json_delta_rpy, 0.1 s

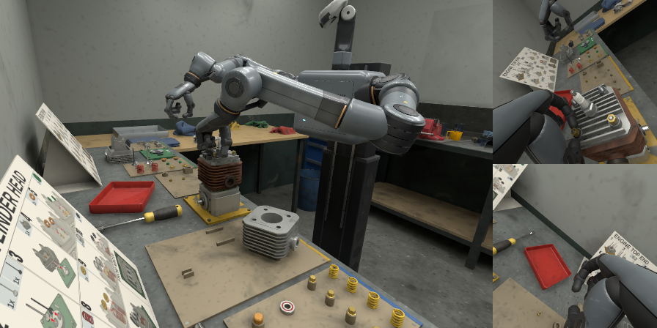R 529 -327 236, 0 0 -100, 100 -10 0, 9, tips 17 28 107, 26 64 109, 6 43 74, -13 40 67. L 583 -15 175, 0 1 -100, -19 98 1, 5, tips 17 -32 107, 25 -63 109, 6 -45 63, -14 -43 56. Base. Camera 976 585 379, -62 -73 -29, -77 64 4

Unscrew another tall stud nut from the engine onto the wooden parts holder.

{"left": {"position": {"x": 0.0, "y": -0.6, "z": -0.2}, "rotation": {"roll": 0.0, "pitch": 0.2, "yaw": -5.6}, "middle": {"middle_x": 0.0, "middle_y": 0.5, "middle_z": 1.0}, "ring": {"ring_x": 0.0, "ring_y": 0.5, "ring_z": 1.0}}}
